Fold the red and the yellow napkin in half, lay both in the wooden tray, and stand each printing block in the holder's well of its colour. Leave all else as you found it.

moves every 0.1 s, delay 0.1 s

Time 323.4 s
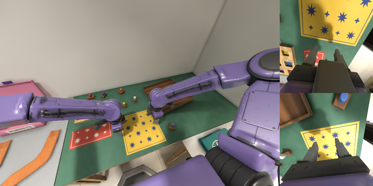C545 R525640329499600503531503405056e591536308 L473640311499600502531502405056e412542276

R510513499498500499503 L509512500499500498503
L503505500
hold
R500500500 L500500500500500500500
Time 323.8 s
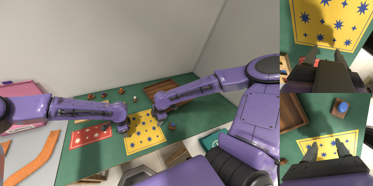C545 R529644329500600500531500405059e592538309 L477644311500600500531500405059e414544278

hold
hold
L500500500
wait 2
R500509500 L499509501
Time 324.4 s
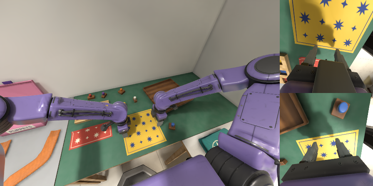C545 R529644329500600500531500405059e592538309 L477644311500600500531500405059e414544278

R500519500 L499518501
R500526500 L499526501499500500500
R500527500 L499527501
R500522500500501500500 L499522500
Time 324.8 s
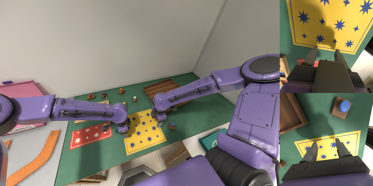C545 R529649329500600500531500405059e590540312 L476649312500600500531500405059e416547280

R500516500 L499515500e501511505
L500509499
R500504500500500500500
R500503500500500500497
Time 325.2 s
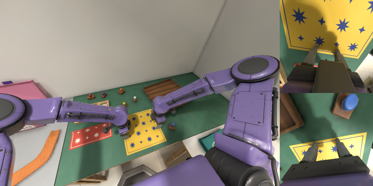C545 R529654329500600500530500405059e588541314 L476654312500600500531500405059e416549281

R500503500500500500496 L500503500500500500497
L500503499499500500496
hold
R500503501500500500503 L500503500
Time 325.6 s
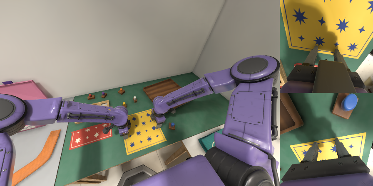C545 R529654329500600500530500405055e588541314 L476654312500600500531500405055e416549281

hold
L500503500500500500503
hold
hold
